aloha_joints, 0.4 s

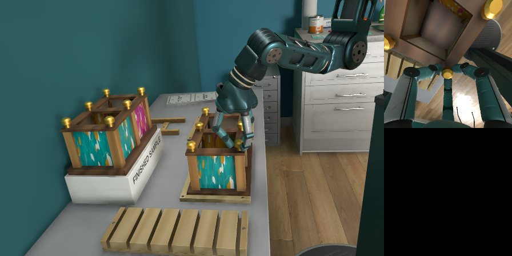R joints -98 8 101 -25 -79 -142, 74 394 157, 0 -1 -100, -54 -84 1, 24, tips 0 -22 151, 17 10 151, -17 10 151. Torso joints 833. Base. Camera -560 735 525, 86 -30 -40, -37 -92 -11
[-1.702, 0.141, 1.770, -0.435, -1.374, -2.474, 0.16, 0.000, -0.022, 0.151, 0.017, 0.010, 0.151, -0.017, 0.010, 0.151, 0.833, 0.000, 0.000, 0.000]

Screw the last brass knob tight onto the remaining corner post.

[-1.722, 0.158, 1.742, -0.513, -1.424, -2.337, 0.03, 0.000, -0.001, 0.140, -0.009, -0.005, 0.135, 0.009, -0.005, 0.134, 0.833, 0.000, 0.000, 0.000]
